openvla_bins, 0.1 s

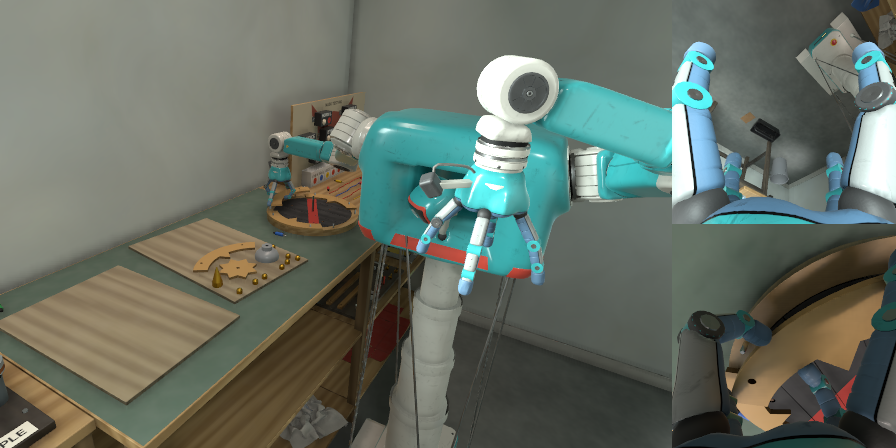R -215 -98 1677, -8 91 40, 95 19 -24, 35, tips 0 -22 111, 91 0 112, 0 26 111, -87 0 116. L 183 47 573, -7 91 40, -89 -24 39, 126, tips 0 73 123, 73 0 123, 0 -73 123, -73 0 123. Base. Camera 1504, 7 -91 -40

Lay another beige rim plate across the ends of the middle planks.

127 129 129 128 128 128 41 128 128 128 128 128 128 128 128 128 128 128 128 128 128 128 128 128 128 255 128 128 128 128 128 128 128 128 128 128 128 128 128 128 128
